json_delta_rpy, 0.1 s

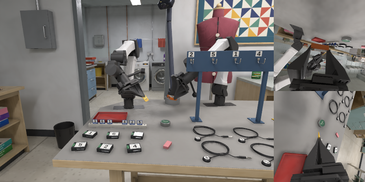R 267 -227 933, 39 55 -74, 68 37 63, 1. L 187 -44 899, 7 -82 -57, 99 14 -7, 49. Camera 1100 -304 1152, -97 5 -23, 6 100 -1

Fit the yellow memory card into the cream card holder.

{"right": {"position": {"x": 4.0, "y": -8.7, "z": -1.4}, "rotation": {"roll": -1.5, "pitch": 1.3, "yaw": -3.3}, "grip": 0.00}, "left": {"position": {"x": 0.9, "y": -4.2, "z": 0.0}, "rotation": {"roll": 0.6, "pitch": -0.4, "yaw": 0.6}, "grip": 0.52}}
